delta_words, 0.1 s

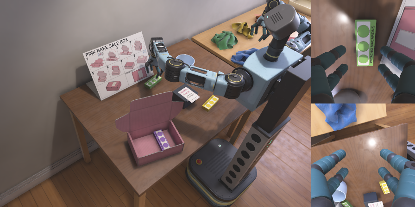R 711 788 1362, 0 100 0, 46 0 -89, 55, tips 18 -36 131, 19 36 131, -19 36 131, -19 -35 131. L 58 997 1194, 0 100 0, -77 0 63, 55, tips 18 36 131, 19 -36 131, -19 -36 131, -19 36 131. Base. Camera 1093, 5 73 68, 100 -7 0

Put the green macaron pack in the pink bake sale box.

R right 0 open 1t500500500i500500500m500500500r500499499 L left 1 down 18 away 2 tipaway 0 open 1t500500500i500500500m500501500r500500500 B500500500
